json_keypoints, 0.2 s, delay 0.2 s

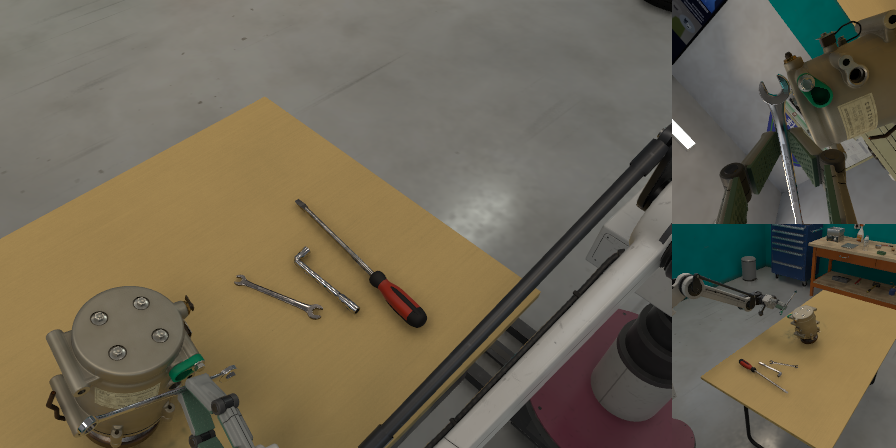R 859 -327 972, -11 -99 12, 49 -16 -86, 11. Camera 940 -18 1580, -45 -48 -76, -74 68 1
{"arm": {"points": [872.6, -208.5, 958.1, 851.3, -324.5, 985.1, 866.4, -329.4, 959.0]}}

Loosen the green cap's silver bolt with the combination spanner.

{"arm": {"points": [883.1, -216.7, 953.5, 863.1, -333.0, 978.4, 875.6, -337.1, 956.8]}}
